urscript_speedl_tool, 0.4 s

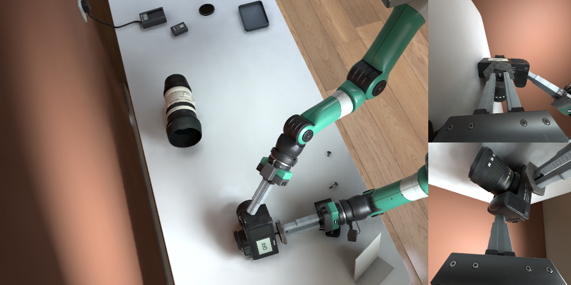R -118 1414 790, -57 59 -57, 71 0 -70, 0. L -33 1502 768, -97 0 -26, -2 -100 9, 18. Base. Camera 1562, -13 81 58, 99 15 0

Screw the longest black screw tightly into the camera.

speedl(in_tool([0.000, 0.000, 0.000, 0.00, 0.00, 0.00]), a=5) # right
rq_move(255) # right
speedl(in_tool([0.001, 0.000, -0.001, 0.01, 0.00, -0.51]), a=5) # left
rq_move(255) # left
set_base([0.000, 0.000, 0.000])
